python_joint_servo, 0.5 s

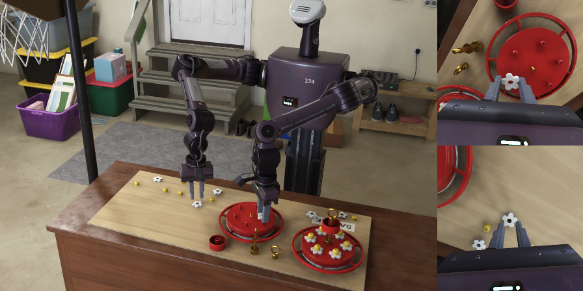R joints 106 36 -122 84 -70 15 101, 550 -236 54, -1 0 -100, 60 -80 -1, 22. L joints 105 -3 -124 53 -70 32 97, 604 27 85, 0 0 -100, -77 -64 0, 34. Torso joints 827. Base. Camera 1754 374 954, -81 -36 -46, -41 91 1
right.servo_j([1.858, 0.628, -2.122, 1.470, -1.213, 0.269, 1.759])
right.gripper.move(0.022)
left.servo_j([1.828, -0.045, -2.163, 0.932, -1.222, 0.558, 1.694])
left.gripper.move(0.034)
torso.move(0.827)
base.move(0.000, 0.000, 0.000)

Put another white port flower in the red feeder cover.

right.servo_j([1.858, 0.634, -2.121, 1.479, -1.209, 0.260, 1.763])
right.gripper.move(0.048)
left.servo_j([1.798, -0.046, -2.168, 0.922, -1.204, 0.540, 1.695])
left.gripper.move(0.025)
